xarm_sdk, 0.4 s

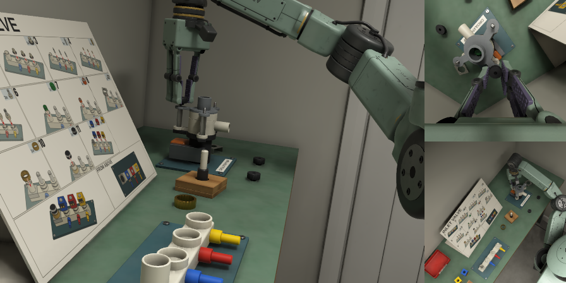R 671 -335 143, 0 0 -100, 66 76 0, 24. Base. Camera 409 593 261, 19 -96 -21, -97 -22 10
arm.set_servo_cartesian([671.2, -335.3, 142.9, -179.9, -0.2, 139.0])
arm.set_gripper_position(171)
base.move(0.0, 0.0, 0.0)

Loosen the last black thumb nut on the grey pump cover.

arm.set_servo_cartesian([672.6, -335.4, 142.1, -180.1, 0.0, 144.1])
arm.set_gripper_position(277)
base.move(0.0, -0.1, 0.0)
